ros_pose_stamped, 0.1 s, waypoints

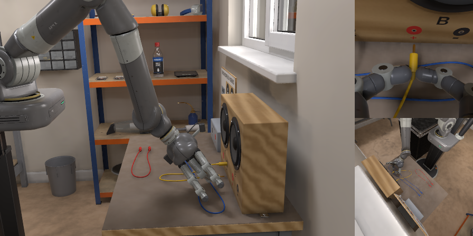R 658 -105 56, 67 -5 -74, -6 -100 1, 4, tips 0 -15 158, 30 126 155, 0 12 160, -30 125 157. Camera 500 -1142 537, 5 96 -26, 100 -6 -3
pose: {position: {x: 0.6579, y: -0.1052, z: 0.0563}, orientation: {x: 0.932, y: -0.026, z: 0.362, w: 0.017}}
gripper: {position: 0.0044}
thumb: {thumb_x: 0.0000, thumb_y: -0.0154, thumb_z: 0.1580}
index: {index_x: 0.0303, index_y: 0.1260, index_z: 0.1555}
middle: {middle_x: 0.0000, middle_y: 0.0123, middle_z: 0.1603}
ring: {ring_x: -0.0303, ring_y: 0.1250, ring_z: 0.1568}

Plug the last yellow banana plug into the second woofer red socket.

pose: {position: {x: 0.6687, y: -0.1054, z: 0.0538}, orientation: {x: 0.930, y: -0.023, z: 0.366, w: 0.010}}
gripper: {position: 0.0000}
thumb: {thumb_x: 0.0000, thumb_y: -0.0014, thumb_z: 0.1494}
middle: {middle_x: 0.0000, middle_y: -0.0104, middle_z: 0.1454}
ring: {ring_x: -0.0303, ring_y: 0.1248, ring_z: 0.1570}
